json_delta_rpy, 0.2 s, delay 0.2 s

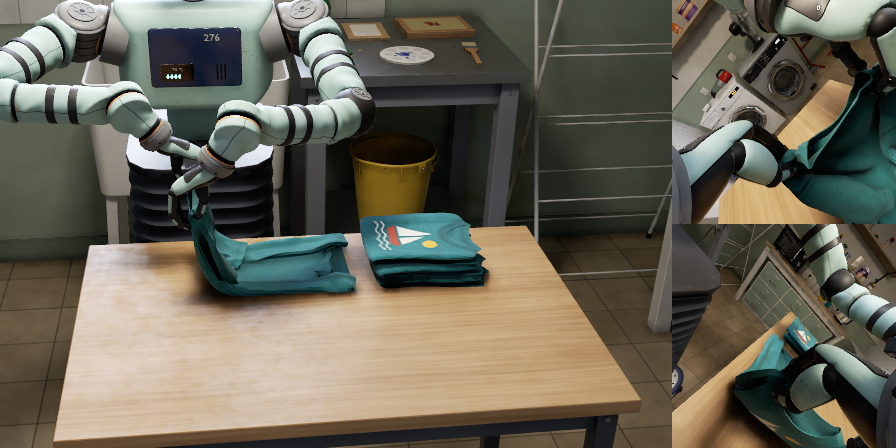R 388 -13 149, 0 7 -100, 0 100 7, 0, tips 12 36 102, 17 47 104, 3 46 103. L 526 -12 148, -1 7 -100, 0 100 7, 0, tips 13 -36 103, 17 -48 105, 3 -47 104. Base. Camera 2079 33 941, -88 12 -46, 12 99 2

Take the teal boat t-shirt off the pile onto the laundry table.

{"right": {"position": {"x": 1.4, "y": -10.4, "z": -13.3}, "rotation": {"roll": 0.4, "pitch": -0.1, "yaw": -0.1}}, "left": {"position": {"x": 1.4, "y": -9.9, "z": -13.3}, "rotation": {"roll": 1.3, "pitch": 0.1, "yaw": -0.1}}}
